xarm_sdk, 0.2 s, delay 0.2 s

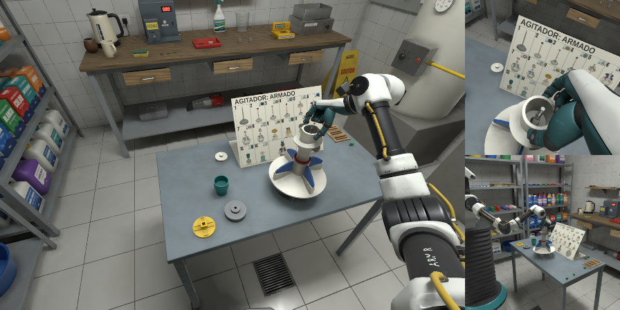R 555 -454 290, -1 36 -93, 100 0 -1, 32, tips 14 15 124, 15 78 126, 6 45 63, -10 43 56, -22 42 51. Base. Head -18 42. Camera 89 -31 733, 68 -23 -70, -31 -95 1
arm.set_servo_cartesian([554.9, -453.8, 289.6, -179.2, -21.3, 89.4])
arm.set_gripper_position(279)
arm.move_thumb(14.2, 15.1, 124.3)
arm.move_index(14.8, 78.3, 125.6)
arm.move_middle(6.3, 44.9, 62.7)
arm.move_ring(-10.0, 43.4, 55.5)
arm.move_little(-22.0, 42.1, 50.8)
base.move(0.0, 0.0, 0.0)
head.move(-17.9, 42.1)

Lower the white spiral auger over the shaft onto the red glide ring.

arm.set_servo_cartesian([555.1, -453.9, 241.9, -179.2, -21.3, 89.5])
arm.set_gripper_position(146)
arm.move_thumb(16.0, 36.3, 120.4)
arm.move_index(17.0, 57.2, 121.7)
arm.move_middle(6.3, 44.9, 62.6)
arm.move_ring(-10.1, 43.7, 55.3)
arm.move_little(-21.6, 42.1, 50.8)
base.move(0.0, 0.2, 0.0)
